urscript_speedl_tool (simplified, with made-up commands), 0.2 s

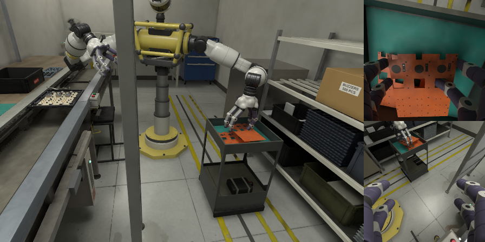R -439 330 1449, 69 65 -30, -42 3 -91, 176, tips 29 -104 237, 29 98 238, -29 98 238, -29 -98 238. L 458 665 1321, -6 100 -2, 93 6 35, 172, tips 29 94 234, 29 -103 234, -29 -102 235, -29 41 237. Camera 1287, 2 44 90, 100 -5 0

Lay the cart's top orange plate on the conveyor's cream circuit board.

right: speedl(in_tool([-0.009, 0.040, -0.004, -0.13, -0.12, 0.51]), a=5)
right: rq_move(10)
right: set_thumb([0.000, -0.031, -0.010])
right: set_index([0.000, 0.065, -0.017])
right: set_middle([0.000, 0.065, -0.017])
right: set_ring([0.000, -0.060, -0.017])
left: speedl(in_tool([0.001, 0.000, -0.017, 0.00, 0.00, 0.00]), a=5)
left: rq_move(57)
left: set_thumb([0.000, 0.000, 0.000])
left: set_index([0.000, 0.000, 0.000])
left: set_middle([0.000, 0.000, 0.000])
left: set_ring([0.000, 0.000, 0.000])
